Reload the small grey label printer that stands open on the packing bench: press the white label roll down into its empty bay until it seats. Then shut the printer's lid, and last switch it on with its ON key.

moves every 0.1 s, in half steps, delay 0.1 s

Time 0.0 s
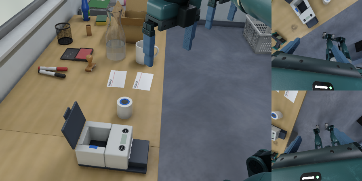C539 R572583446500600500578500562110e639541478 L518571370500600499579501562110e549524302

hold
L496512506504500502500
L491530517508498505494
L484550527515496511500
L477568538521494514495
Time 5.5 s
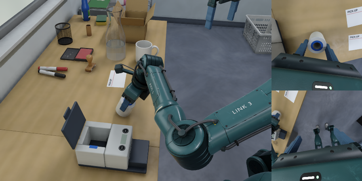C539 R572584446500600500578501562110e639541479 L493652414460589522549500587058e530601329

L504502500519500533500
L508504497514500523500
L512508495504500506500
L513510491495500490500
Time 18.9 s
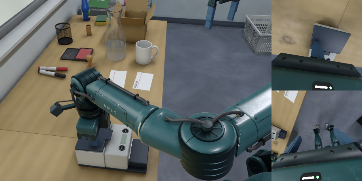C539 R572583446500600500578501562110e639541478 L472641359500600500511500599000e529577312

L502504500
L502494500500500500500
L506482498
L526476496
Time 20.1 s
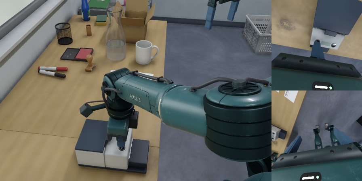C539 R572583446500600500578500562110e639541478 L491638359500600500511500599000e533554304

hold
hold
L498510502
L498520504
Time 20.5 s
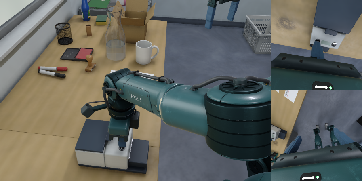C539 R572583446500600500578501562110e639541478 L491638359500600500511500599000e533554304

L498522504
L498518502
L500516500
L500514500
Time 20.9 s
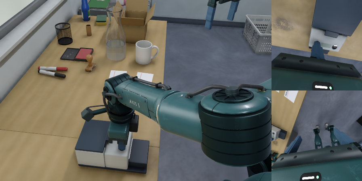C539 R572583446500600500578501562110e639541478 L491643359500600500511500599000e533558305

L500510500
hold
hold
L500498500502500498500
L500482498502500498510
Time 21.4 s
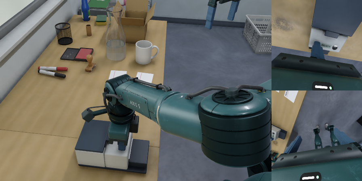C539 R573583446500600500578501562110e639541478 L491643359500600499511501599000e532559305

L502458498500500500506
L508438497500500500526
L518426497500500500500
L524422496500500500540
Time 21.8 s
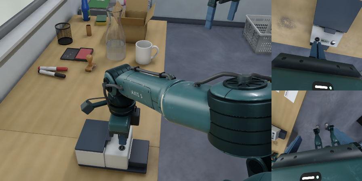C539 R572583446500600500578500562110e639541478 L493631359500600500511500599012e535549303

L528422496500500500540
L530424496500500500540
L526436496500500498540
L520450496500500498540
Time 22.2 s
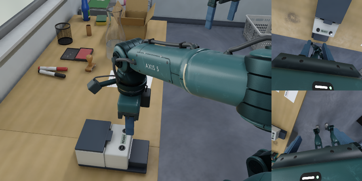C539 R572583446500600500578501562110e639541478 L498615358500600500511500599048e541538301

L514464497500500500532
L510476499
L506488500
hold
